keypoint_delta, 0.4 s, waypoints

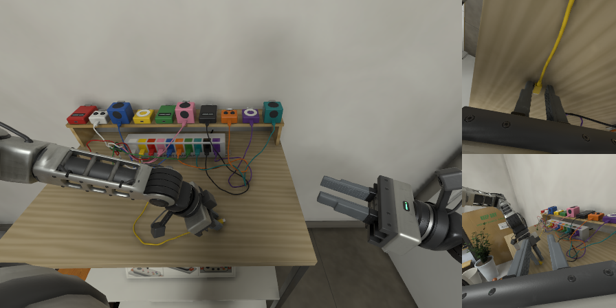R 171 289 224, -89 0 46, 46 -1 89, 29. L -41 490 280, 41 89 17, -38 0 92, 22. Base. Head 25 42. Camera 505, 0 67 74, 100 0 0

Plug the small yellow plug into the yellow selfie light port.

R500500500 L500501500508500480492500520 B500500500
